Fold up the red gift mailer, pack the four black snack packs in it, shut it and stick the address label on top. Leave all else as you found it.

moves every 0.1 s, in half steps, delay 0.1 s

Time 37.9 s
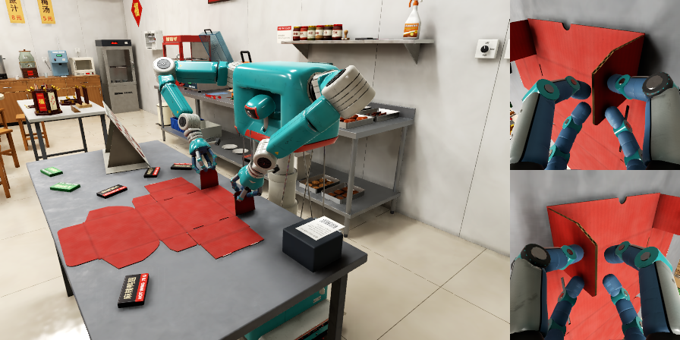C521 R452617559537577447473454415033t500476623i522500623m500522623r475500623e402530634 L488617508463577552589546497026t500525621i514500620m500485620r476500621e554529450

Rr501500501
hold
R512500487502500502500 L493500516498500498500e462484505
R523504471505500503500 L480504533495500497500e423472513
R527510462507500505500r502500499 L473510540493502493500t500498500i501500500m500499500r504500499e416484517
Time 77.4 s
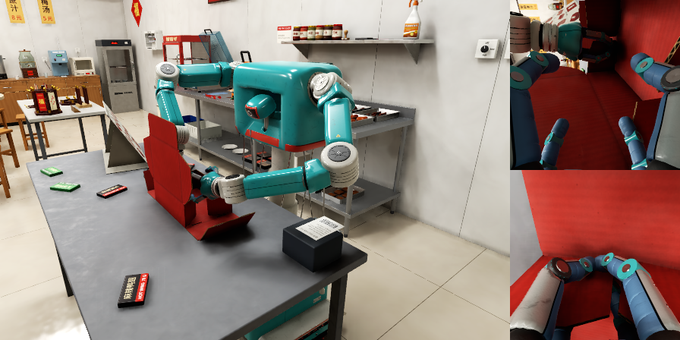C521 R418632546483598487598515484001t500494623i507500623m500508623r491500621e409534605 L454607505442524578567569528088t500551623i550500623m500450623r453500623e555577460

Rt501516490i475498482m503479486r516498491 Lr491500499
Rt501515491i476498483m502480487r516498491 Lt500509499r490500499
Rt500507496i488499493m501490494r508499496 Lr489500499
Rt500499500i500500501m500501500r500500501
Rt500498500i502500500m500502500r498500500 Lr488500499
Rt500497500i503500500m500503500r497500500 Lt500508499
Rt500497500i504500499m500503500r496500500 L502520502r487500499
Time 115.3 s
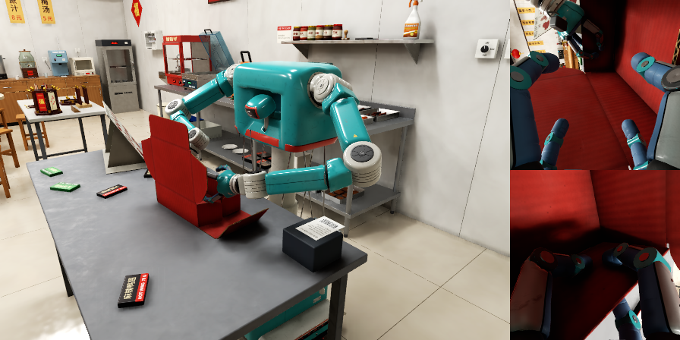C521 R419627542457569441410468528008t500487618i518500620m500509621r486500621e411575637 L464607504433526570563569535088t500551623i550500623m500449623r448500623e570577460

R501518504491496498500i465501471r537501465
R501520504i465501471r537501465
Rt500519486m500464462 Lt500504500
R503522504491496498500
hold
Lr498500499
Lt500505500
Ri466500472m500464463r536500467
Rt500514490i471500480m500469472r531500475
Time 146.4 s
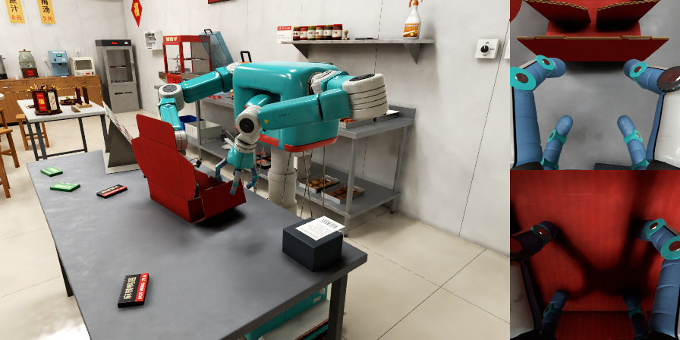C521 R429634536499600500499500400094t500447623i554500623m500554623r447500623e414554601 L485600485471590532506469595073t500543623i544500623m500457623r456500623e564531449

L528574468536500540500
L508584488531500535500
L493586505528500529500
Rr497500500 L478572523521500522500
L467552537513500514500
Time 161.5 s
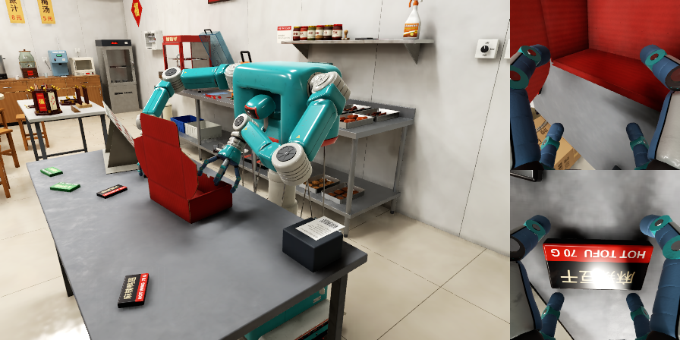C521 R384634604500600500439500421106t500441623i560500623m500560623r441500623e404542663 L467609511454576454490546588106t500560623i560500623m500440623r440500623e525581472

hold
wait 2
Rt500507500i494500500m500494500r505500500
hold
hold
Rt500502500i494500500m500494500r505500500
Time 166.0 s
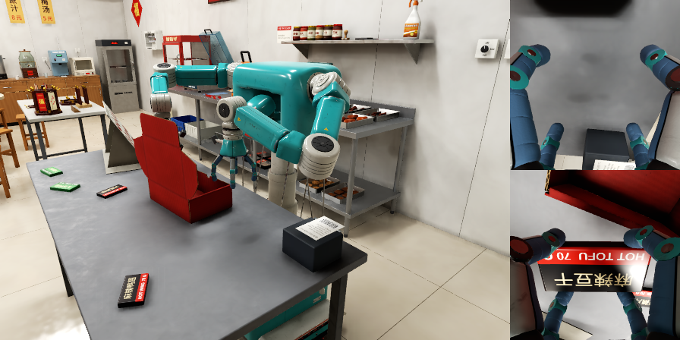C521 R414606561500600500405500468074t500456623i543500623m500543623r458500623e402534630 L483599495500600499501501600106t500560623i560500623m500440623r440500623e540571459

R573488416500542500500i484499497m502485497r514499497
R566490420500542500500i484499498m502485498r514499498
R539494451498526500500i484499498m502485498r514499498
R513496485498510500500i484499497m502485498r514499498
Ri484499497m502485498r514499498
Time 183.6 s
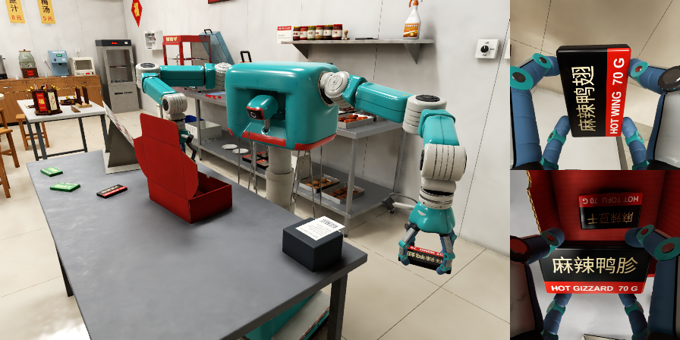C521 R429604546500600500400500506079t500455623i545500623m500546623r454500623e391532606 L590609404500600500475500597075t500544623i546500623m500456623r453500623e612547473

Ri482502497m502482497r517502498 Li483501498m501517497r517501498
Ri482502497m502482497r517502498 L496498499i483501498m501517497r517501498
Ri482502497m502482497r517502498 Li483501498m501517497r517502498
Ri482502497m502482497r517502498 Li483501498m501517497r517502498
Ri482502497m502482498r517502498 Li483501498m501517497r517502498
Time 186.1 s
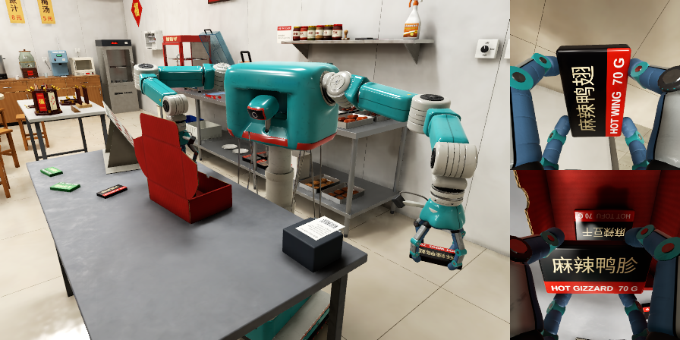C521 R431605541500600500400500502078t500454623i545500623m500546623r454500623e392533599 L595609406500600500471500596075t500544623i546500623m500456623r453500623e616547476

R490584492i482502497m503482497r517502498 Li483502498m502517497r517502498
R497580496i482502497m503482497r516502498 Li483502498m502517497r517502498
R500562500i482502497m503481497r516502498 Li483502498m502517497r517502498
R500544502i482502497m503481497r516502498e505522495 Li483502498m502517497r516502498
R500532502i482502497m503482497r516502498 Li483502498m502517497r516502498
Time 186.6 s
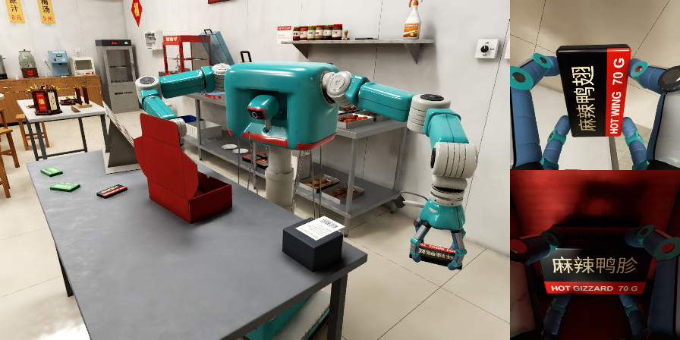C521 R428626538500600501400500501078t500454623i545500623m500546623r454500623e393546596 L595609406500600500471500596075t500544623i546500623m500456623r453500623e616547476

R500520502i482502497m503482497r516502498 Li483502498m502517497r516503498
Ri482502497m503482497r516502498 Li483502498m502517497r516503498
Ri482502497m503482497r516502498 Li483502498m502517497r516503498
R500500502i482502497m503482497r516502498 Li483502498m502517497r516503498
Ri482502497m503482497r516502498 Li483502498m502517497r516503498
Rt500505500i490501499m502490499r509501499 Li483502498m502517497r516503498
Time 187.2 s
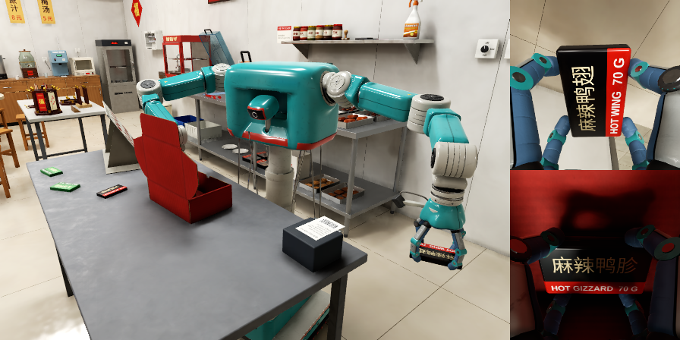C521 R428631538500600500400500501078t500454623i544500623m500546623r454500623e394549596 L596609406500600500471500596075t500544623i546500623m500456623r453500623e616547476

Rt500501500i499500500m500499500r501500500 Li483502498m502517497r516503498
Rt500499500i501500500m500501500r499500500 Li483503498m502516497r516503498
Rt500497500i503500500m500502500r498500500 Li483503498m502516497r516503498
Rt500496500i504500500m500503500r497500500 Li483503498m502516497r516503498
Rt500493500i508500500m500507500r493500500 Li483503498m502516497r516503498
Rt500485500i517500500m500516500r484500500 Li483503498m502516497r516503498
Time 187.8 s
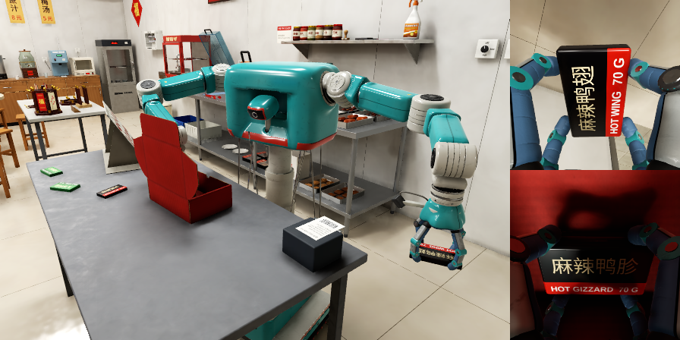C521 R428631539500600500400500501086t500451623i548500623m500550623r451500623e394549596 L595609406500600500471500596075t500544623i546500623m500456623r453500623e616547476

Rt500488500i514500500m500512500r487500500 Li483503498m502516497r516503498
Ri508500500r492500500 Li483503498m502516497r516503498
Li483503498m502516497r516503498
Li482503498m502516497r516503498
Li482503498m502516497r516503498
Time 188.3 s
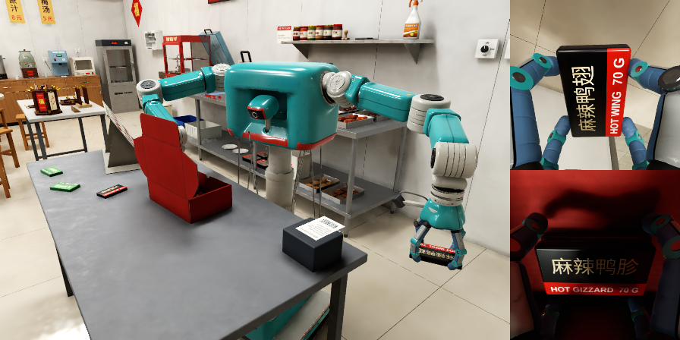C521 R428631539500600500400500501111t500438623i562500623m500562623r438500623e394549595 L595609406500600500471500596075t500544623i546500623m500456623r453500623e616547476

Li482503498m502516497r516503498
Li483503498m502516498r516503498
Li483503498m502516498r516503498
Li483503498m502516498r516503498
Li482503498m502516497r516503498
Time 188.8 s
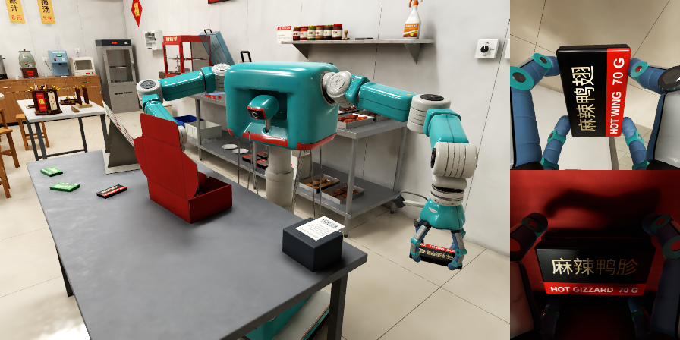C521 R428631539500600500400500501111t500438623i562500623m500562623r438500623e394549595 L595609406500600500471500596075t500544623i546500623m500456623r453500623e616547476

Li482503498m502516497r516503498
Li482503498m502516497r516503498
Li482503498m502516498r516503498
R500490500 Li482503498m502516498r516503498
R500474500 Li482503498m502516498r516503498
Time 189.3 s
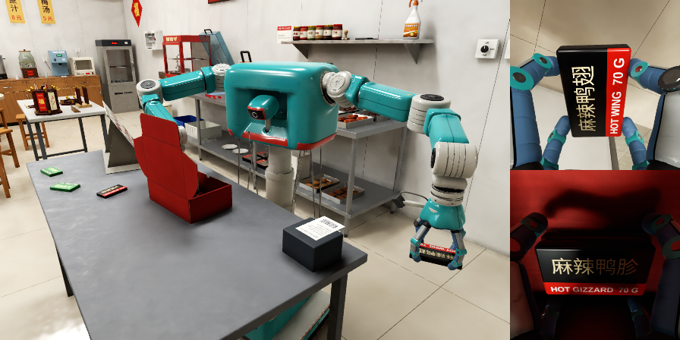C521 R428631539500600500400500501111t500438623i562500623m500562623r438500623e394549595 L595609406500600500471500596075t500544623i546500623m500456623r453500623e616547476

R502456502 Li482503498m502516498r516503498
R502442502 Li482503498m502516497r516503498
R503428504 Li482503498m502516497r516503498
R508412509 Li482503498m502516498r516503498
R511400512t500504500i497500500m500497500r503500500e491438516 Li482503498m502516498r516503498
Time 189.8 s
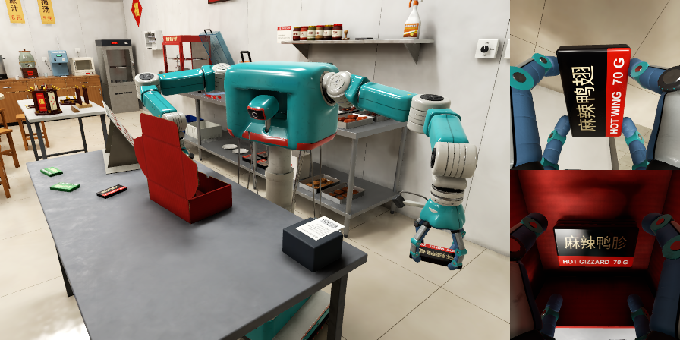C521 R429616539500600500400500501111t500438623i562500623m500562623r438500623e393542597 L595609406500600500471500596075t500545623i546500623m500456623r453500623e616547476

R513392514500498500500t500509500i491500501m500490501r509500501e496432513 Li482503498m502516498r516503498e500496500
R510386510t500504500i498500500m500497500r502500500 Li482503498m502516498r516503498
R505384507500498500500t500499500m500501500 Li482503498m502516498r516503498
R500380502500496500500 Li482503497m502516497r516503498
R500382502 Li482503497m502516497r516503498
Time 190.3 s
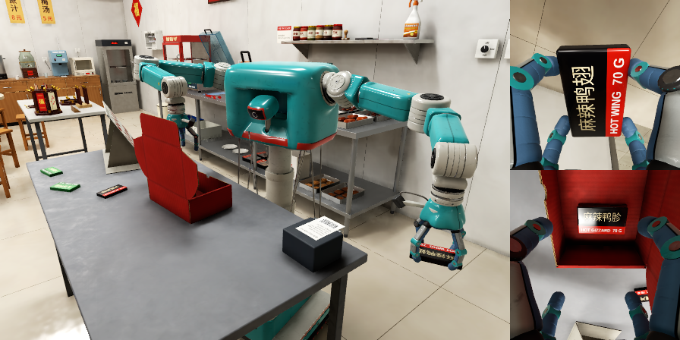C521 R431586541500600499400500499103t500442623i558500623m500558623r442500624e391525601 L595609406500600500471500596075t500544623i546500623m500456623r453500623e616546476

R502382500500498500500m500501500 Li482503497m502516497r516503498
R500382500500498500500 Li482503498m502516498r516503498
R498384500502498502500 Li482503498m502516498r516503498
R498386502502496502500e519444504 Li482503498m502516498r516503498
R484400503500496500500 Li482503497m502516497r516503498
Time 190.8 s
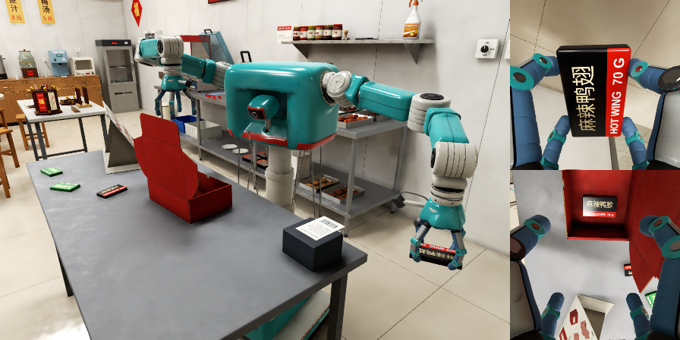C521 R431554541500600500400500497107t500440623i559500623m500560623r441500623e394510603 L595609406500600500471500596075t500544623i546500623m500456623r453500623e616546476

R454428505500496500500 Li482503497m502516497r516503498
R424458507500496500500 Li482503497m502516497r516503498
R400482510500494500500 Li482503498m502516498r516503498
R388494512500494500500 Li482503498m502516498r516503498
R384498513500494500500 Li482503498m502516498r516503498
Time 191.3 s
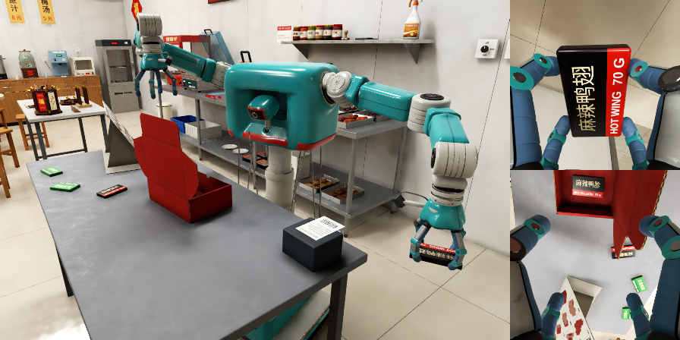C521 R412540543500600500400500492107t500440623i559500623m500560623r441500623e395504610 L595609406500600500471500596075t500545623i546500623m500456623r453500623e616546476

R384498511500494502500 Li482503497m502516497r516503498
R384498511500494502500 Li482503497m502516497r516503498
R386500511e497506507 Li482503497m502516497r516503498
R388502512500494502500 Li482503498m502516498r516503498
R404514511498494502500 Li482503498m502515498r516504498
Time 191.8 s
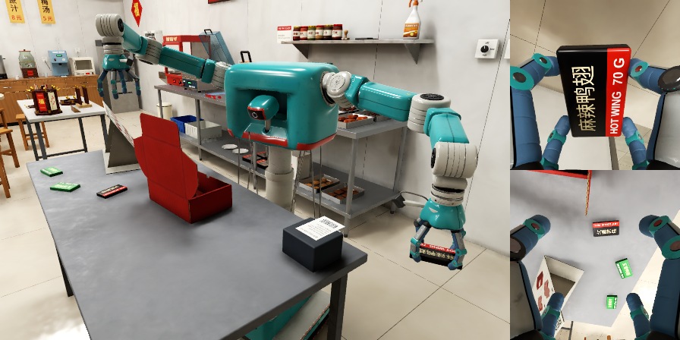C521 R380540546500600500401500487107t500440623i559500623m500560623r441500623e392508614 L596609406500600500471500596075t500545623i546500623m500456623r453500623e616546476

R434546507500496500500 Li482503498m502515498r516504498
R462576504500496500500 Li482503497m502516497r516504498
R486598503498496502500 Li482503497m502516497r516504498
R498610502 Li482503497m502516497r516504498
R502612502500498500500e489544515 Li482503498m502515498r516504499
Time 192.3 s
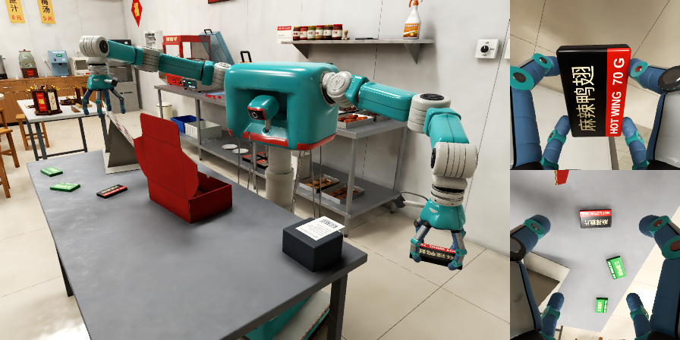C521 R367560547500600500401500483107t500440623i559500623m500560623r441500623e390516615 L596609406500600500471500596075t500545623i546500623m500456623r453500623e616546476

R502612502500496500500e491540508 Li482503498m502515498r516504498
R502614502e493546505 Li482504498m502515498r516504498
R502614502500498500500e494554501 Li482504498m502515498r516504498
R502614502e497554495 Li482504497m502515497r516504498
R500614502498498500500e498552492 Li482504497m502515497r516504498
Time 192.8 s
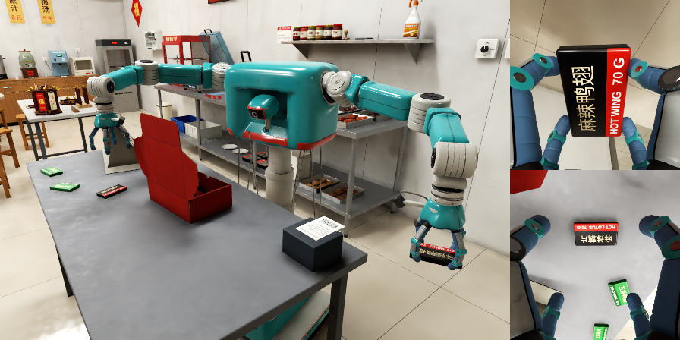C521 R367592547500600500402500481107t500440623i559500623m500560623r441500623e387529616 L596608406500600500471500596075t500544623i546500623m500456623r453500623e616546476

R502614502e502552489 Li482504497m502515497r516504498
R500588500498498500500 Li482504498m502515498r516504499e500502500
R500544502500498500500 Li482504498m502515498r516504498
Li482504498m502515498r516504498
Li482504498m502515498r516504498
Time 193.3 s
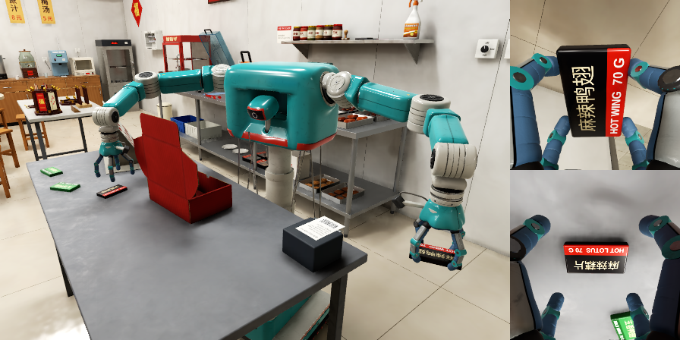C521 R367614547500600500402500479107t500440623i559500623m500560623r441500623e387542614 L595609406500600500471500596075t500545623i546500623m500456623r453500623e616547476

Li482504498m502515498r516504498
Li482504498m502515498r516504499
Lt500487498i482504497m502515497r516504498
Li482504498m502515498r516504498
R500496502 Li482504498m502515498r516504498
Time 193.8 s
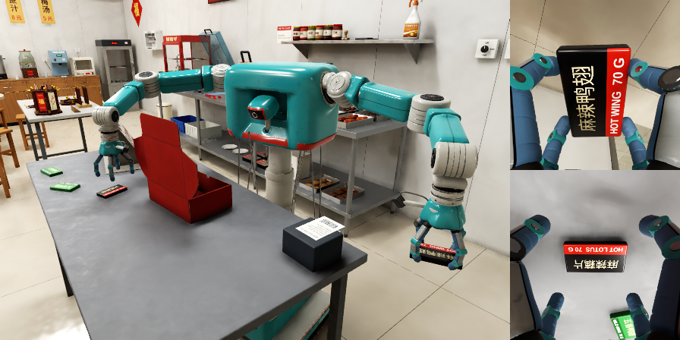C521 R367614547500600500402500479107t500440623i559500623m500560623r441500623e387542614 L596609406500600500471500596075t500544623i546500623m500456623r453500623e616547476

Lt500488499i482504498m502515498r516504498
Li482504498m502515498r516504498
Li482504498m502515498r516504498
R498500502 Li482504497m502515498r516504498
R484524513 Lt500488498i482504497m502515498r516504498
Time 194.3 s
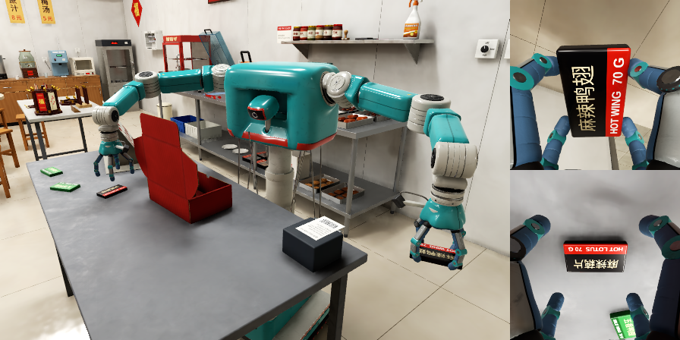C521 R367614547500600500402500479107t500440623i559500623m500560623r441500623e387541614 L596609406500600500471500596075t500544623i546500623m500456623r453500623e616547476

R468552523 Li482504497m502515498r516504498
R466564525 Li482504498m502515498r516504498
R475558519 Li482504497m502515498r516504498
R486546511 Lt500489498i482504497m502515498r516504498
R493538505498502500500e504518487 Li482504497m502515498r516504498
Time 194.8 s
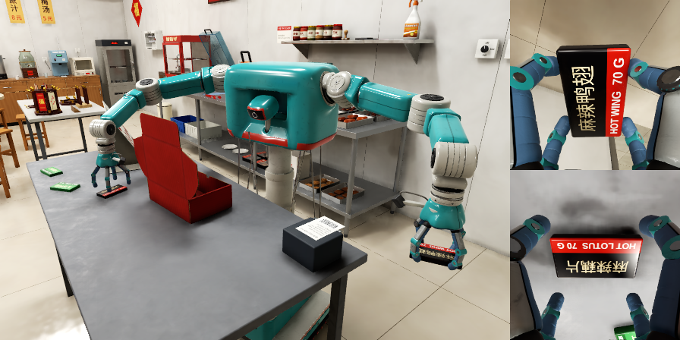C521 R360628552500600500402500479107t500440623i559500623m500560623r441500623e388549614 L596609406500600500471500596075t500544623i546500623m500456623r453500623e616547476

R498532502 Li482504497m502515498r515504498
R500522502500500500500 Lt500488498i482504497m502515498r515504498
R502512502 Li482504497m502515498r515504498
Li482504498m502515498r516504498
R500500502 Li482504498m502515498r516504498
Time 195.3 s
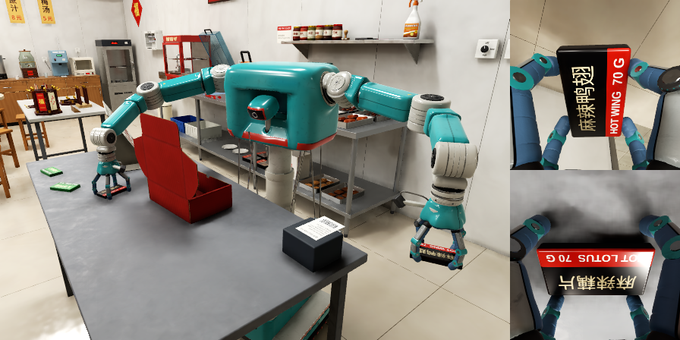C521 R359635552500600500402500480107t500440623i559500623m500560623r441500623e389553612 L596609406500600500471500596075t500544623i546500623m500456623r453500623e616547476

R500500502i501500500 Li482504498m502515498r515504498
Rt500504500i497500500m500497500r503500500 Li482504497m502515498r515504498
Rt500505500i495500500m500495500r504500500 Li482504497m502515498r515504498
Rr505500500 Li482504497m502515498r515504498
Rt500503500i495500500m500495500r505500500 Li482504497m502515498r515504498
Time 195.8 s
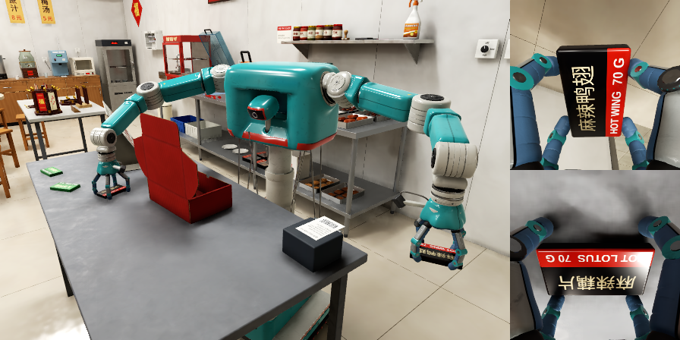C521 R359635552500600500402500480101t500444623i557500623m500558623r442500623e389553612 L596609406500600500471500596075t500544623i546500623m500456623r453500623e616547476

Ri495500500m500495500r505500500 Li482504497m502515498r515504498
Ri495500500m500495500r505500500 Li482504498m502515498r515504499
Rt500502500i494500500m500494500r506500500 Li482504498m502515498r515504499
Rt500502500i494500500m500494500r506500500 Li482504497m502515498r515504498
Rt500503500i494500500m500494500r506500500 Li482504497m502515498r516504498
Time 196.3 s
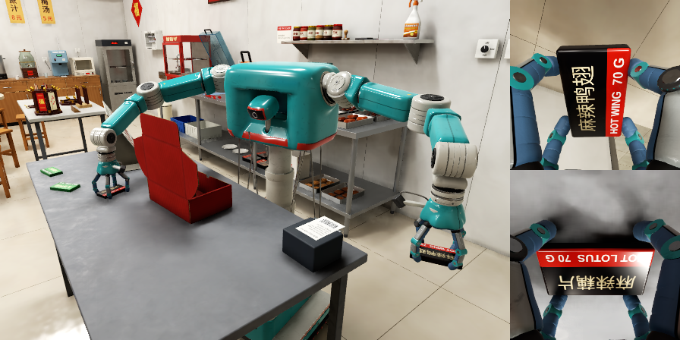C521 R359635552500600500402500480093t500447623i552500623m500553623r447500623e389553612 L596609406500600500471500596075t500544623i546500623m500456623r453500623e616547476

Rt500503500i494500500m500494500r506500500 Li482504497m502515498r516504498
Rt500503500i494500501m500494501r506500501 Li482504497m502515498r515504498
Rt500503500i494500501m500494501r506500501 Li482504497m502515498r515504498
Rt500503500 Li482504497m502515498r515504498
Rt500503500i499500500m500499500r505500500 Li482504497m502515498r515504498
